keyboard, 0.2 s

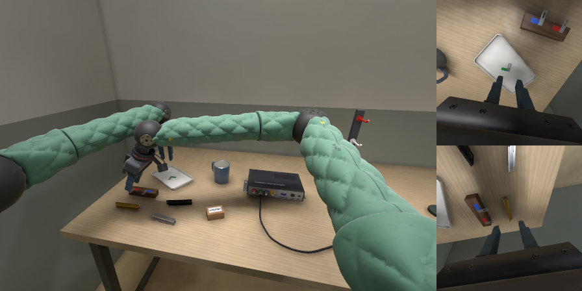R -301 378 565, -43 90 7, -15 0 -99, 40. L -230 373 766, 1 100 8, -99 0 16, 28. Camera 1295, 0 38 92, 100 0 0

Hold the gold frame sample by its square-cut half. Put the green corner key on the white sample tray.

esc
